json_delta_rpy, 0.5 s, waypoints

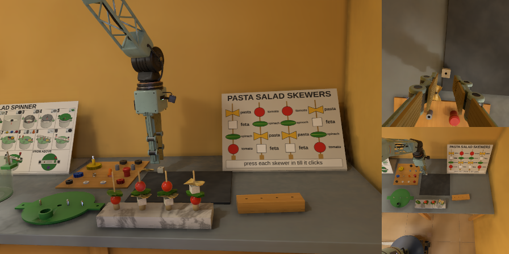R 739 563 73, 0 0 -100, -60 -80 0, 35. Base. Camera 405 -496 404, 40 89 -21, 90 -42 -6

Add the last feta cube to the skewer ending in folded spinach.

{"arm": {"position": {"x": -2.7, "y": 3.3, "z": -36.9}}, "base": {"forward": -0.1, "left": 0.1, "turn_left": 0.0}}
